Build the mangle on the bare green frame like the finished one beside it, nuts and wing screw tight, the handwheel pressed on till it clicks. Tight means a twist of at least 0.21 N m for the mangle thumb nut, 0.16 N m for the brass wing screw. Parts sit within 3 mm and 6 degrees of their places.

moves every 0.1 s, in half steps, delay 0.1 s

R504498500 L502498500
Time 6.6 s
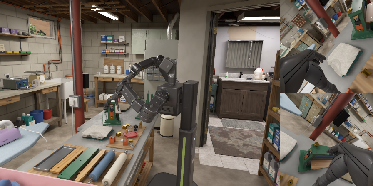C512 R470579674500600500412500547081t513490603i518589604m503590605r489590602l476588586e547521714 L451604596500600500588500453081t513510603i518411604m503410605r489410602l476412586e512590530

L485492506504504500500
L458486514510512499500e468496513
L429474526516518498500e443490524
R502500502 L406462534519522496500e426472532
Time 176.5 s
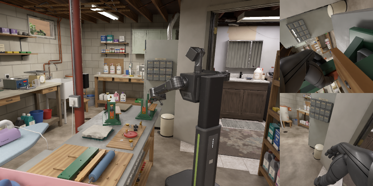C512 R664591843456588515519493598064t513501604i518577606m503578606r490578602l477577591e722557750 L534639798412541525472498404024t512480604i517443606m503445604r490452602l477448592e536594700

Lt500498500i500501500m500501500
Lt500501500i500499500m500499500r500499500l500499500
Lt500501500i499499500m500498500r500498500l500498500
Lt500501500i500498500m500497500r500497500l500497500
Lt500502500i500497500m500496500r500497500l500497500
Lt500506500i500493500m500491501r500490500l500490500
Lt501505500i501495500m500493501r500488500l500489500
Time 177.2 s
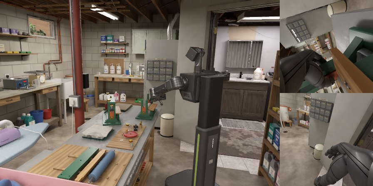C512 R664591843456588515519493598064t513501604i518577606m503578606r490578602l477577591e722557750 L534640798412541525472498404029t512482604i516440606m503442604r490449601l477445592e536594700

Lt501503500r500488500l500490500
Lr500492500
Lt500499500r500496501
hold
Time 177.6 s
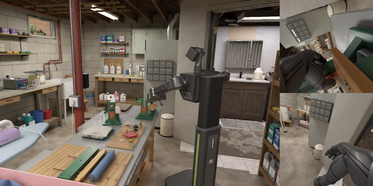C512 R664591843456588515519493598064t513501604i518577606m503578606r490578602l477577591e722557750 L534640798412541525472498404039t513487604i517435606m503435605r490436602l477433592e536594700

hold
L500486496r500501500
L500472496
L500450498
L500432498
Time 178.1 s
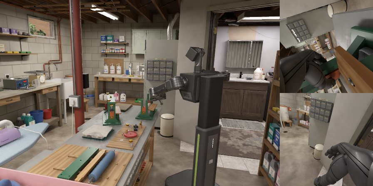C512 R664591843456588515519493598064t513501604i518577606m503578606r490578602l477577591e722557750 L534638798412541525472498404038t513486604i517435606m503435605r490435602l477433592e536594700

L498412498
L498400496e474450503
L498394498
L498394498
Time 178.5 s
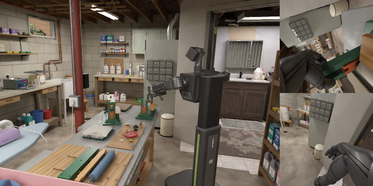C512 R664591843456588515519493598064t513501604i518577606m503578606r490578602l477577591e722557750 L534624798412541525472498404038t513486604i517435606m503435605r490435602l477433592e532588700

L500404498
L500410496
L500416496
L498414496
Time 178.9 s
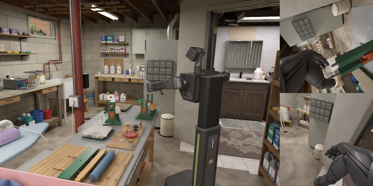C512 R664591843456588515519493598064t513501604i518577606m503578606r490578602l477577591e722557750 L534608798412541525472498404038t513486604i517435606m503435605r490435602l477433592e528580700

L498422498
L498436498e497466506
L498458498e499472506
L500478496e502486504
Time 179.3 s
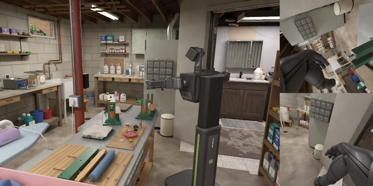C512 R664591843456588515519493598064t513501604i518577606m503578606r490578602l477577591e722557750 L534597798412541525472498404038t513486604i517435606m503435605r490435602l477433592e527575700

Le502494502
hold
hold
hold
B500502506
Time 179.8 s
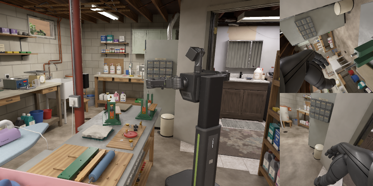C512 R664591843456588515519493598064t513501604i518577606m503578606r490578602l477577591e722557750 L534595798412541525472498404038t513486604i517435606m503435605r490435602l477433592e527573701

B500506516
B500511528
B500515539
B500519549
